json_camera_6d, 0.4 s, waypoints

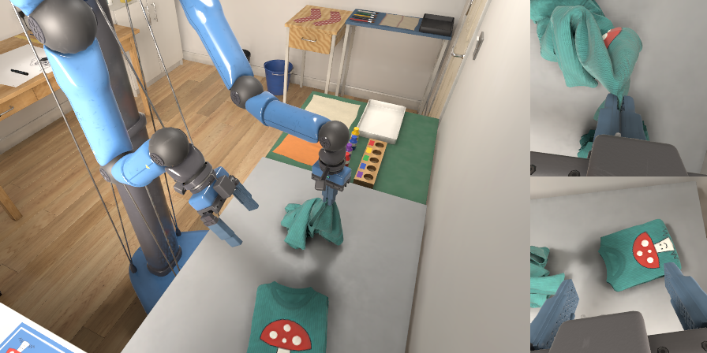R -48 99 747, 61 70 38, -31 65 -70, 94. L 185 64 999, 7 73 67, 79 37 -49, 5. Base. Camera 958, 1 -73 -68
{"right": {"position": [-0.048, 0.099, 0.747], "rotation": [0.731, -0.306, -0.610, -0.310, 0.648, -0.696], "gripper": 0.094}, "left": {"position": [0.185, 0.064, 0.999], "rotation": [0.604, -0.571, 0.556, 0.794, 0.366, -0.486], "gripper": 0.005}, "base": [0.000, 0.000, 0.000]}

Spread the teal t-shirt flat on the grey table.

{"right": {"position": [-0.048, 0.098, 0.747], "rotation": [0.731, -0.306, -0.610, -0.310, 0.648, -0.696], "gripper": 0.094}, "left": {"position": [0.184, 0.019, 0.979], "rotation": [0.787, -0.502, 0.359, 0.590, 0.439, -0.678], "gripper": 0.000}, "base": [0.000, 0.000, 0.000]}
